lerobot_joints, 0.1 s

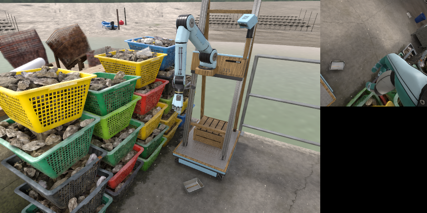R joints 15 45 6 130 -24 -13 -9, 638 -104 842, -28 -14 -95, 88 35 -31, 18, tips 15 24 125, 15 70 125, 6 44 74, -10 40 66, -21 39 60. Torso joints 716. Camera 1811 418 1556, -76 -45 -47, -51 86 -1
{"j1.pos": 14.9, "j2.pos": 45.4, "j3.pos": 5.6, "j4.pos": 130.0, "j5.pos": -24.1, "j6.pos": -12.9, "j7.pos": -9.2, "grip.pos": 19, "thumb_x.pos": 14.8, "thumb_y.pos": 23.6, "thumb_z.pos": 124.5, "index_x.pos": 15.4, "index_y.pos": 70.1, "index_z.pos": 125.4, "middle_x.pos": 6.4, "middle_y.pos": 44.0, "middle_z.pos": 73.9, "ring_x.pos": -9.9, "ring_y.pos": 40.4, "ring_z.pos": 65.9, "little_x.pos": -21.3, "little_y.pos": 38.8, "little_z.pos": 59.6, "t1.pos": 716.3}

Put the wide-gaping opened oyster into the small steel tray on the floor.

{"j1.pos": 14.9, "j2.pos": 45.3, "j3.pos": 5.7, "j4.pos": 130.1, "j5.pos": -24.0, "j6.pos": -12.8, "j7.pos": -9.3, "grip.pos": 19, "thumb_x.pos": 14.9, "thumb_y.pos": 23.3, "thumb_z.pos": 124.6, "index_x.pos": 15.4, "index_y.pos": 70.7, "index_z.pos": 125.4, "middle_x.pos": 6.4, "middle_y.pos": 43.5, "middle_z.pos": 74.4, "ring_x.pos": -9.9, "ring_y.pos": 40.4, "ring_z.pos": 65.9, "little_x.pos": -20.6, "little_y.pos": 38.9, "little_z.pos": 59.1, "t1.pos": 716.9}
